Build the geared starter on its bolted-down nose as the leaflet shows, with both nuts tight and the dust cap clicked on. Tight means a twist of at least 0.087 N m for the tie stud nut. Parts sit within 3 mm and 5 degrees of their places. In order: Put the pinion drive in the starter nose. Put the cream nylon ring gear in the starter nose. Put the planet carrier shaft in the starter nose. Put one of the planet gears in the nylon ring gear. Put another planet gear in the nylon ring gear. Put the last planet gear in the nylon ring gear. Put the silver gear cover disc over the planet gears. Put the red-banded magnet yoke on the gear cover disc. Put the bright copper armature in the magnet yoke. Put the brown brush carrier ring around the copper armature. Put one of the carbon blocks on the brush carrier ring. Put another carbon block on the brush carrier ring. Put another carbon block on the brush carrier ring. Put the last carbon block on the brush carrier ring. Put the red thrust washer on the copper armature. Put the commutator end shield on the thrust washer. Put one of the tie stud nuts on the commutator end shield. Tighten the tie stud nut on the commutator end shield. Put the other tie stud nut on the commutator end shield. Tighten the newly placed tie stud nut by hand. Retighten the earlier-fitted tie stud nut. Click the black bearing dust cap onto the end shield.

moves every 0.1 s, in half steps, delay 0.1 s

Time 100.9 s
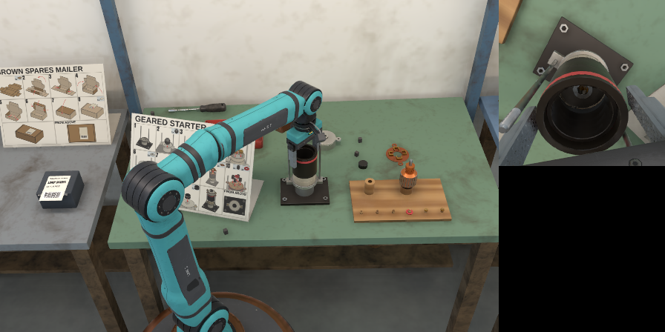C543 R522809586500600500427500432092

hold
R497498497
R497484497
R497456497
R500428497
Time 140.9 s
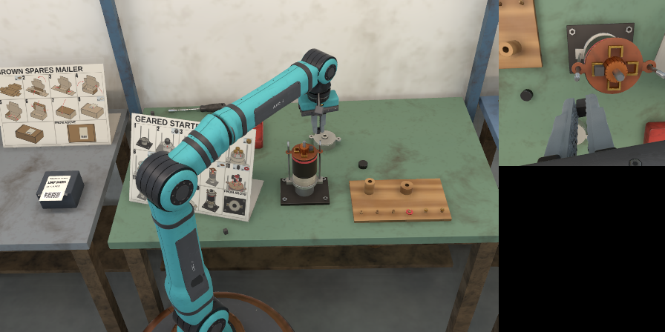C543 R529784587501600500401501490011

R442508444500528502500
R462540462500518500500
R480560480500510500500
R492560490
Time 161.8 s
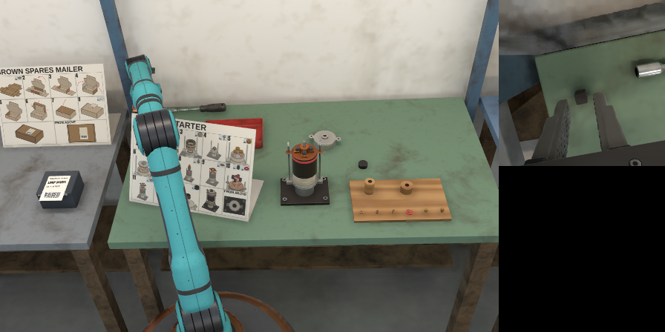C543 R379843700500599517600500500026

hold
hold
hold
hold
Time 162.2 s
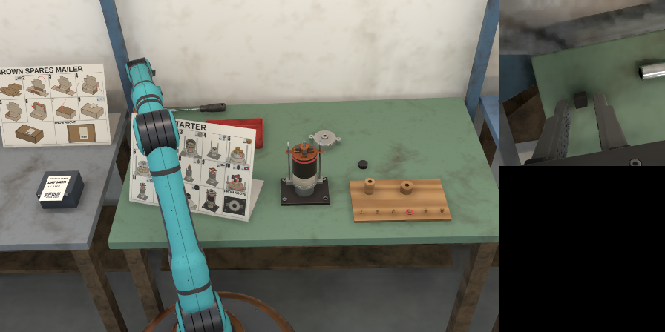C543 R379845700500598517600500500026

R500498498500500500474
hold
hold
hold
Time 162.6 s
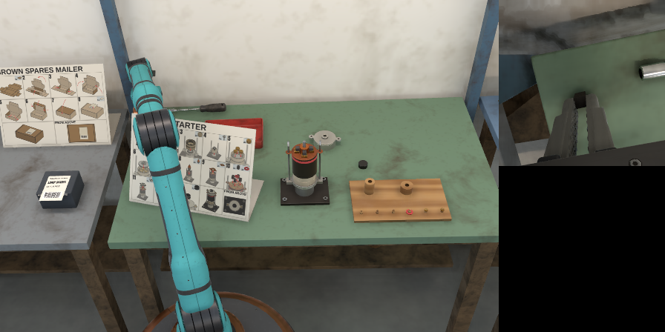C543 R379845700500599517600500500011

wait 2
R500482498
R500454498
R510426492500506500500
R530412479500518500500
R555410461500532500500
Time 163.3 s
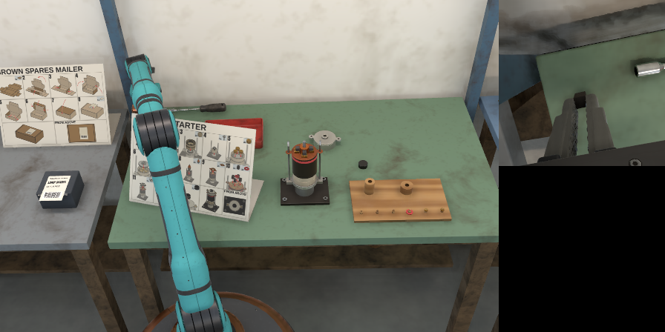C543 R379840700500599517600500500011

R575414443500546500500
R588422432500556500500
R597430427500560500500
R600436425500562500500
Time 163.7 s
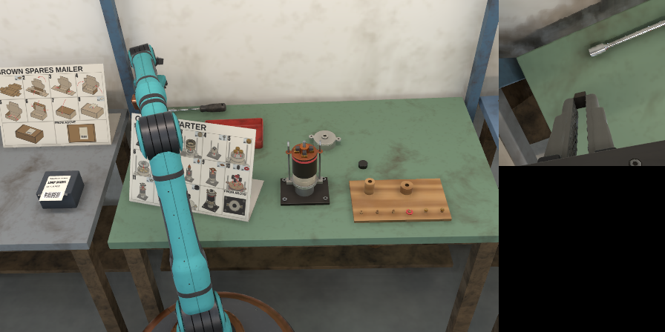C543 R390826692504599517597500477011

R600440425500562500500
R601442424499562498500
R601444425499562498500
R601448423499562498500
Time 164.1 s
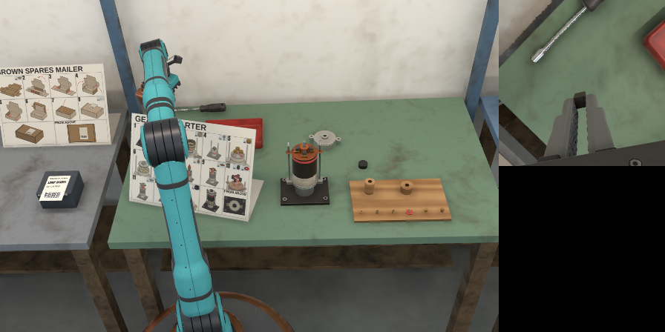C543 R406816680509599515583501445011

R599450423500562500500
R599450424500562500500
R598452424500562500500
R597452423498564499500
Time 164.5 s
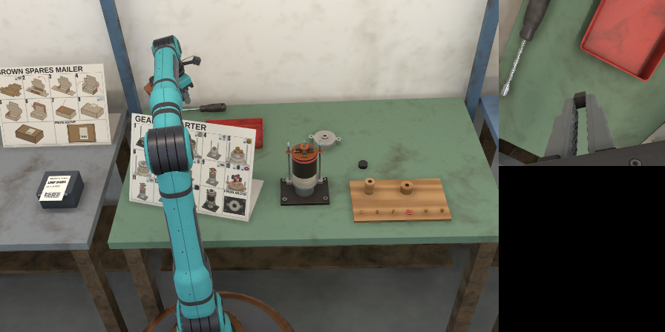C543 R423808668513599510559501419011

R598454421498564499500
R597456421498562499500
R598456422499562497500
R598458424501562498500
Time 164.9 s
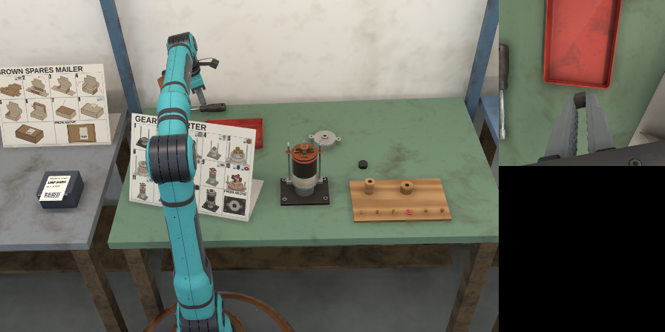C543 R439800655516599505526500403011

R598458423500562498500
R596460421500562500500
R596460423500562500500
R596462422498562498500
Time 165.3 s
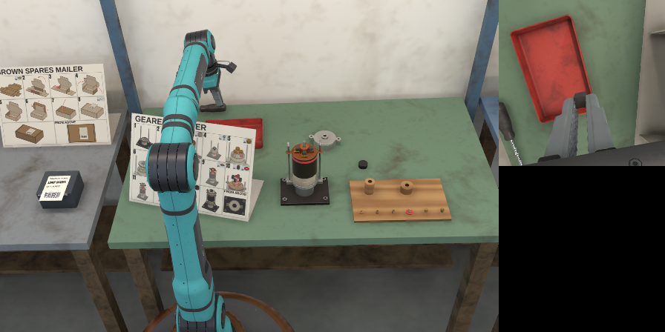C543 R455794643517599499490500400011

R596464422498562498500
R595464422499562498500
R595464422499562498500
R595466424499562498500
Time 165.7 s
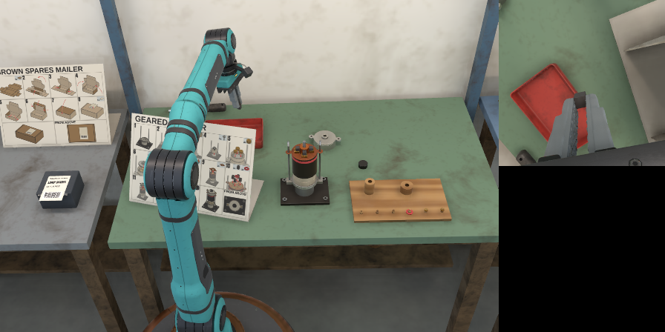C543 R471788631515599493456500410011

R594468423499562498500
R594470422500562500500
R595472423500562500500
R596474423499562499500
